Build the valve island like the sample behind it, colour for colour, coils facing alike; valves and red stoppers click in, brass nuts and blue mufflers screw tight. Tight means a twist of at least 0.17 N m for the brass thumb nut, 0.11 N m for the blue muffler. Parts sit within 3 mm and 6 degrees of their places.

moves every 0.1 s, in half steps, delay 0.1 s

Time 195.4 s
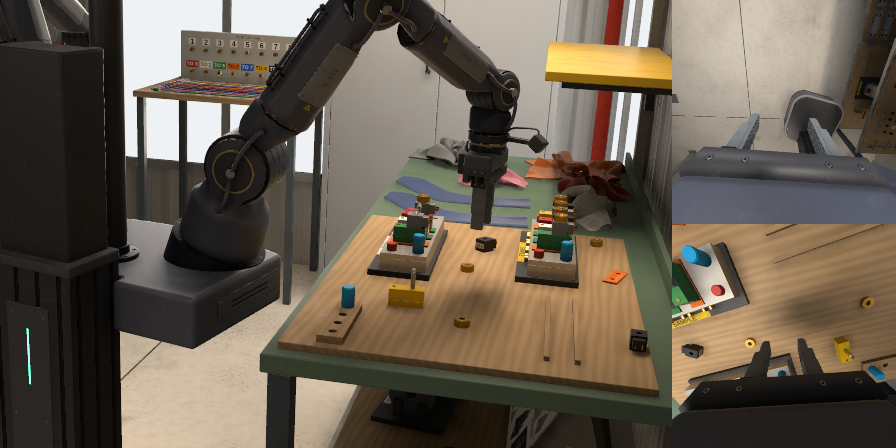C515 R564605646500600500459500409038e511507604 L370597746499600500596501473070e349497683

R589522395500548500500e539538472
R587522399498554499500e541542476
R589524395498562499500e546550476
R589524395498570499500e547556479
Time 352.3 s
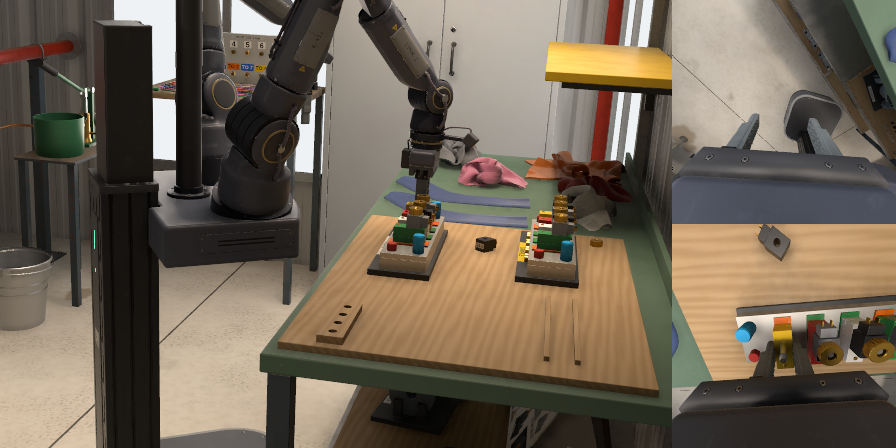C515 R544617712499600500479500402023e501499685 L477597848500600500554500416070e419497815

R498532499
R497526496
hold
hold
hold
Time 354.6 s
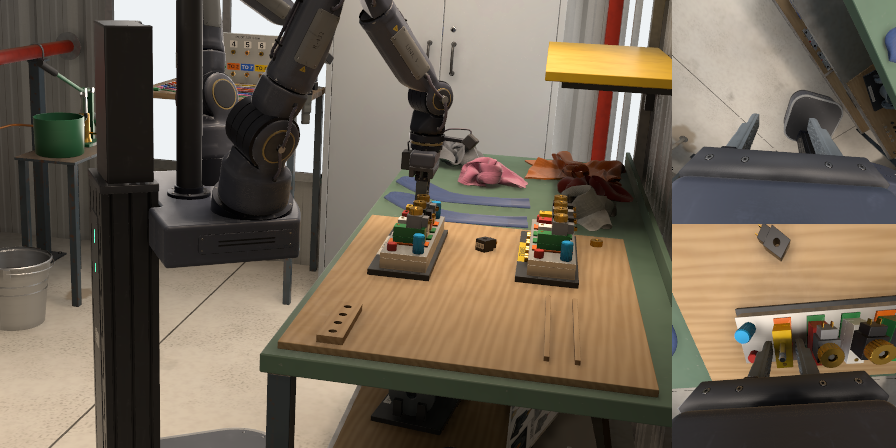C515 R544618711498600500479500402032e501499685 L477597848500600500554500416070e419497815

R498456499
R501438498500498500500
R509426496500492500500
R519428494500484500506
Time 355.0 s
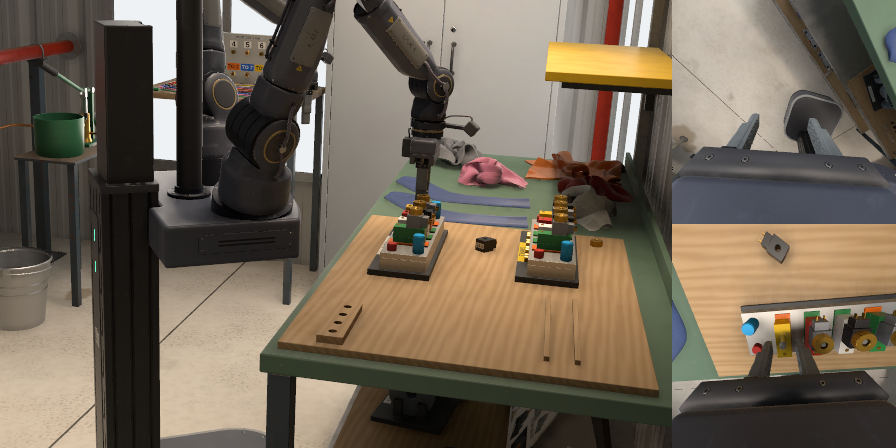C515 R544611711498600500479500402032e496498681 L477597848500600500554500416070e419497815

R533442492500472500500
R546466490500462500500
R562494484500448500500
R577516481501436498500
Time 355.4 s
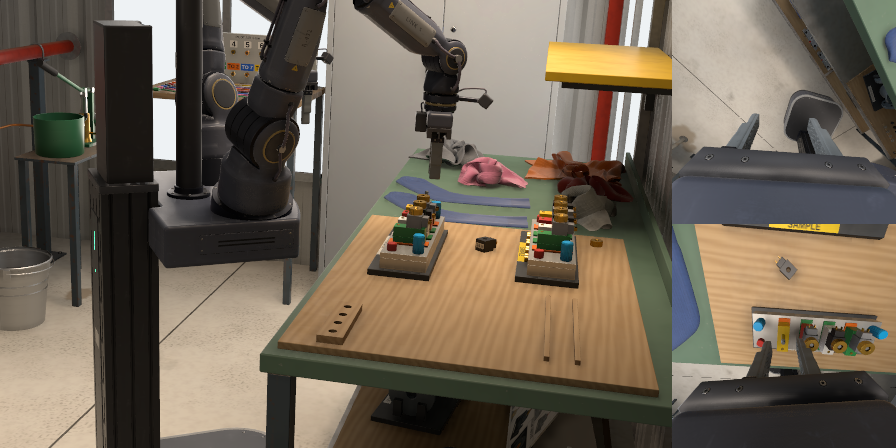C515 R550598710499600500494500400034e494497679 L477597848500600500554500416070e419497815

R585536478501428498500
R584546480501428498500
R572560482501440498500
R554572487501454498500
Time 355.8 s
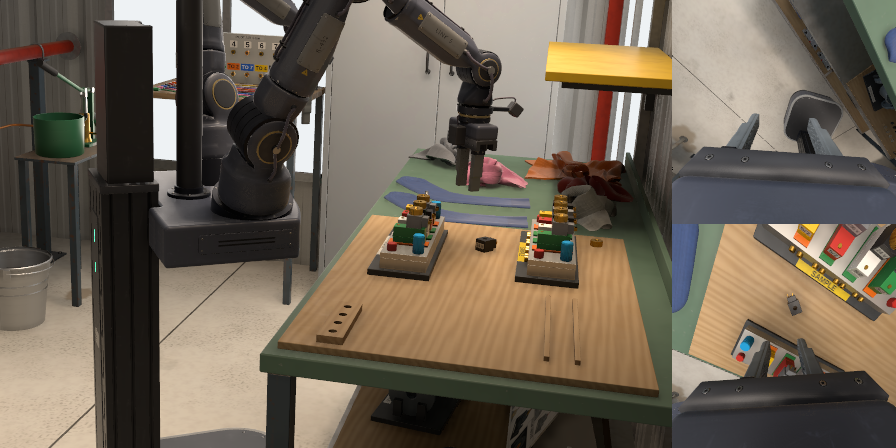C515 R568604706499600500545501410038e507503683 L477597848500600500554500416070e419497815

R533578492501470498500
R516572495501484498500
R505554498499492497500
R500538500
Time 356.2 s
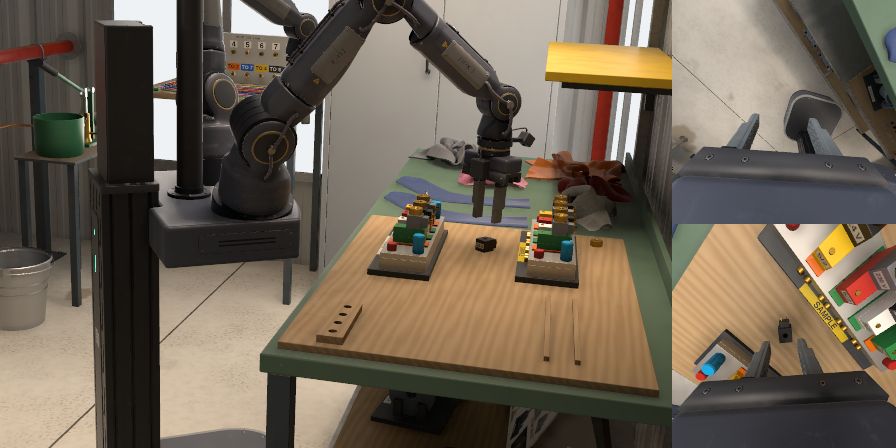C515 R577619704499600501565501424038e519511685 L477597848500600500554500416070e419497815

R498520499
hold
R498500499
hold
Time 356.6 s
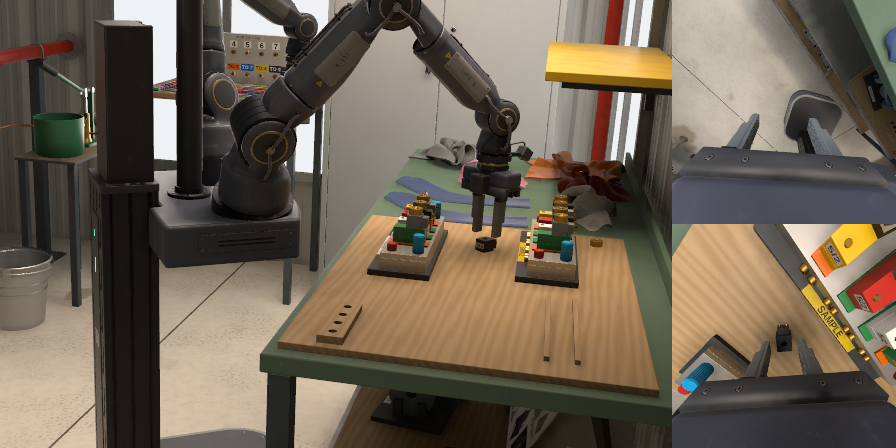C515 R577625704500600500566500425038e522513686 L477597848500600500554500416070e419497815

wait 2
R496506498
R495512497500502500500
R496518496
R496520498
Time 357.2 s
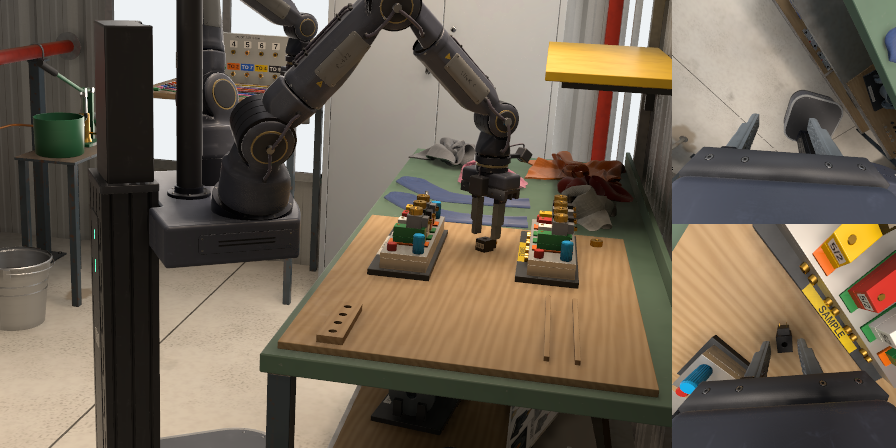C515 R577626704500600500566500425038e523513686 L477597848500600500554500416070e419497815

R498518499
R498512499
hold
hold
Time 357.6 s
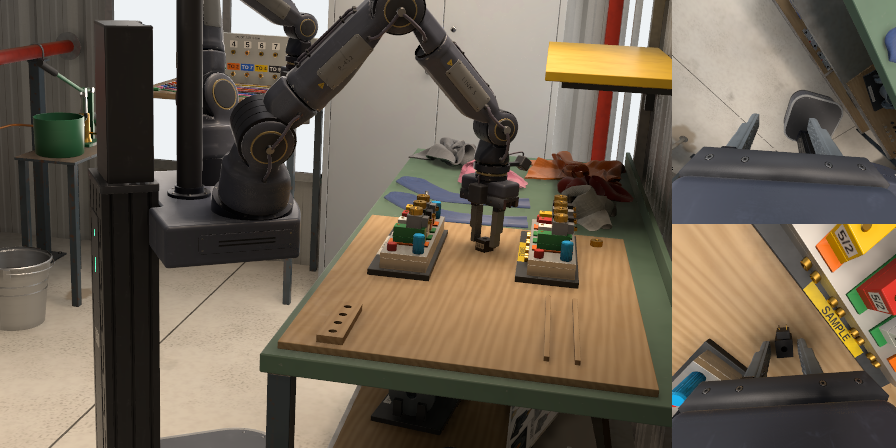C515 R576630704500600500565500424038e524515687 L477597848500600500554500416070e419497815

R498500499500500500481
hold
hold
R500498500
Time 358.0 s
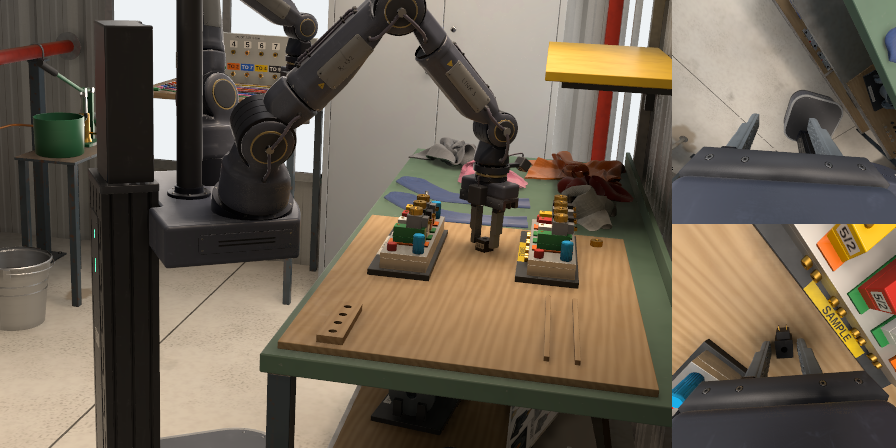C515 R576630704499600500565500424030e525515687 L477597848500600500554500416070e419497815

hold
hold
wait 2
R498488499
R496476500
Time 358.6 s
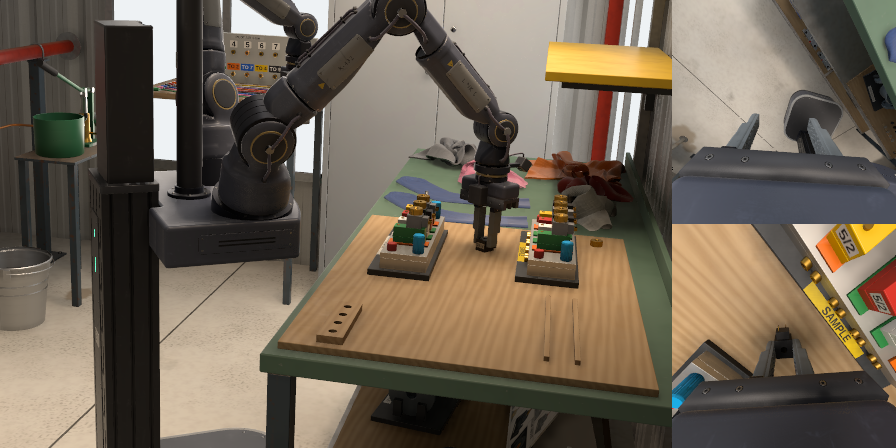C515 R576630704499600500565500424023e525515687 L477597848500600500554500416070e419497815

R493454501500504500500
R488436501500508500500
R476420503500520500500
R461412507500534500500
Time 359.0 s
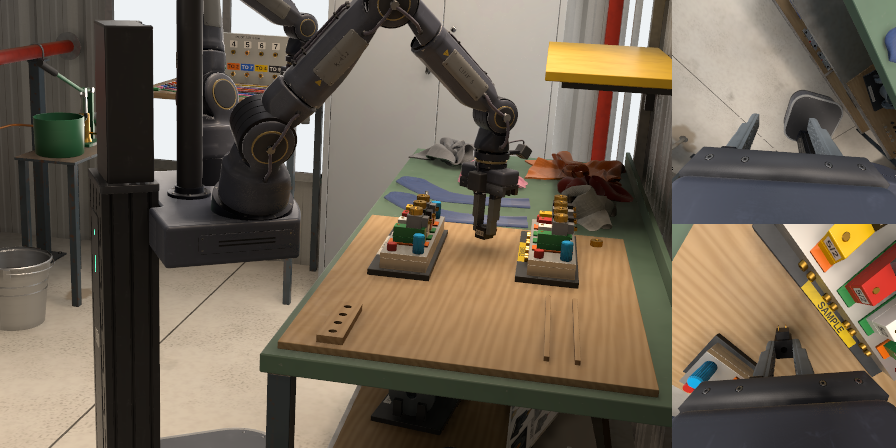C515 R576624704499600500564500423023e520511685 L477597848500600500554500416070e419497815

R440418512500552500500
R425430516500566500500
R418440517502572501500
R420450516501570503500
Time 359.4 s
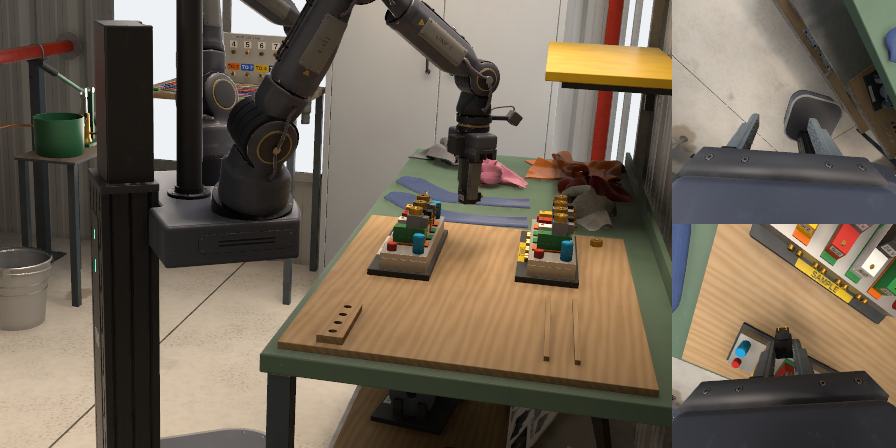C515 R564605707500600500532500405023e504501683 L477597848500600500554500416070e419497815

R430462514499562502500
R447474511499548502500
R462492508500534500500
R474510503500524500500
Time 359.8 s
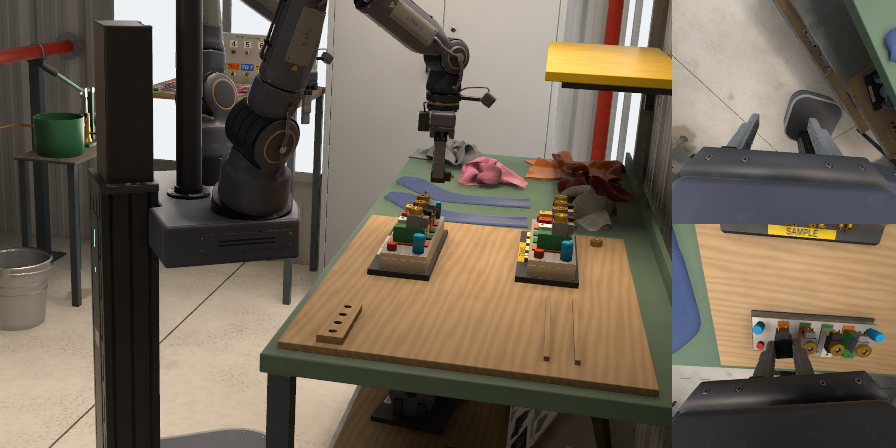C515 R550597710500600500490500401023e492497678 L477597848500600500554500416070e419497815

R486522502500512500500
R494522499
R498512499
hold
